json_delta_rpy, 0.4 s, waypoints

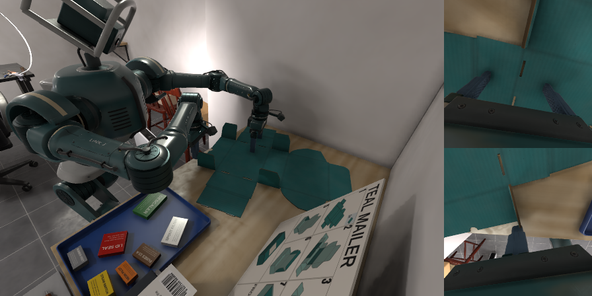R 322 44 46, 1 0 -100, -11 -99 0, 0. L 521 252 15, 0 0 -100, -11 -99 0, 110. Base. Camera 593 -534 512, -23 79 -56, 96 29 1

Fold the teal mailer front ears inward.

{"right": {"position": {"x": 15.6, "y": -1.4, "z": 19.6}, "rotation": {"roll": -0.1, "pitch": 0.2, "yaw": 0.5}}, "left": {"position": {"x": 1.0, "y": 0.2, "z": -16.0}, "rotation": {"roll": -0.5, "pitch": 0.4, "yaw": -0.1}}, "base": {"forward": -0.3, "left": 0.1, "turn_left": 0.0}}
